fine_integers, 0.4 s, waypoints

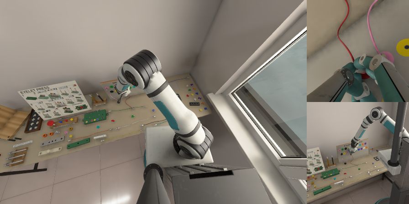R 571 391 139, 53 10 -84, 83 16 54, 33, tips 0 28 100, 6 -6 144, 14 17 146, -15 17 148, -8 -6 144. Base. Camera 2 183 917, 48 -4 -87, -8 -100 0
57051,39079,13880,17266,20897,6061,3277,0,2808,10022,628,-577,14412,1398,1681,14581,-1541,1736,14778,-820,-619,14434,0,0,0

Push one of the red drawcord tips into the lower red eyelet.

58169,39364,13898,17246,20914,6113,4446,0,2789,10079,-1247,193,13031,1489,2854,14998,-1523,2893,14643,1089,209,13012,21,7,-3
